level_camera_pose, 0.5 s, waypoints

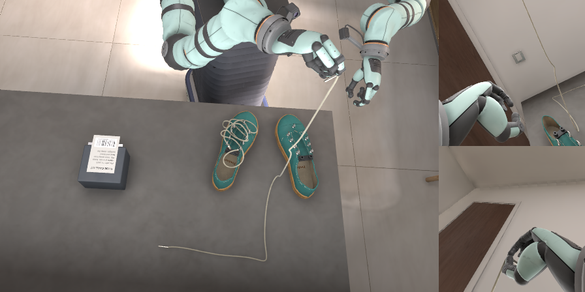R 219 456 317, 71 38 -59, 12 -89 -44, 0, tips 14 32 91, 16 43 92, 6 37 57. L 380 739 440, -31 85 -43, -15 40 90, 7, tips 15 -25 90, 15 -54 92, 5 -36 62. Base. Camera 1014, 6 92 39, 100 -6 0
R555614329571538441512411456000t500500500i500500500m500500500 L595685360469585457485540590007t500500500i500500500m500500500 B500500500

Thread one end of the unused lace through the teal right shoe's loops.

R554625342587512452502402480000t500503498i501497498m500500499 L591684365451570447503561579007m500500499
